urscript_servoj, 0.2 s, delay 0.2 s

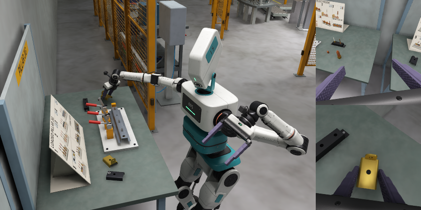R joints 37 76 -25 51 -125 67 35, 417 -835 49, 22 -46 -86, -90 -44 1, 53. L joints 99 133 -37 140 -61 80 34, 264 416 350, 80 5 -60, 20 -96 19, 128. Torso joints 343. Base. Camera 899 1221 1130, -36 -80 -49, -91 41 1
servoj([0.6498, 1.3201, -0.4297, 0.8898, -2.1784, 1.1735, 0.6099]) # right
rq_move(150) # right
servoj([1.7237, 2.3252, -0.6418, 2.4413, -1.0717, 1.3879, 0.5849]) # left
rq_move(0) # left
set_torso([0.343])
set_base([0.000, 0.000, 0.0000])

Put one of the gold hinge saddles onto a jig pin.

servoj([0.7407, 1.3375, -0.4516, 1.2152, -2.3396, 1.5604, 1.1101]) # right
rq_move(170) # right
servoj([1.7244, 2.3257, -0.6433, 2.4409, -1.0717, 1.3877, 0.5837]) # left
set_base([0.000, 0.000, 0.0005])
